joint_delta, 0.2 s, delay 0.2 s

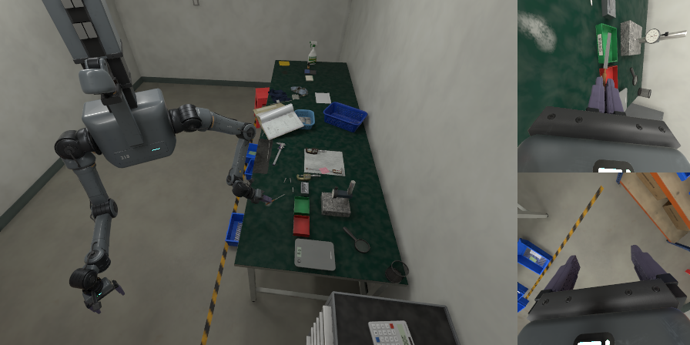R joints 12 1 2 88 30 -96 126, 511 -301 189, 9 4 -99, 37 -93 0, 94. L joints -18 61 -47 103 63 -76 -35, 259 566 158, 20 76 -61, 54 44 72, 7. Torso joints 592. Base. Camera 1091 177 1346, -65 26 -72, 38 92 -1

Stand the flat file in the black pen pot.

L376473748535331613651493 B500500500
